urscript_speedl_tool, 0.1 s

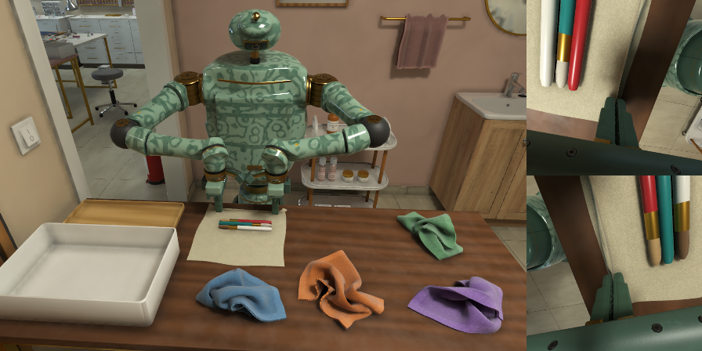R -146 667 913, 1 100 4, -7 4 -100, 2. L 39 666 899, 0 100 4, 6 -4 100, 2. Base. Camera 686, 0 51 86, 100 0 0

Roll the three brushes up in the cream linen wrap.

speedl(in_tool([0.002, 0.031, -0.070, 0.44, 0.04, -0.08]), a=5) # right
rq_move(255) # right
speedl(in_tool([0.006, -0.031, -0.074, -0.49, 0.05, 0.00]), a=5) # left
rq_move(255) # left
set_base([0.000, 0.000, 0.00])
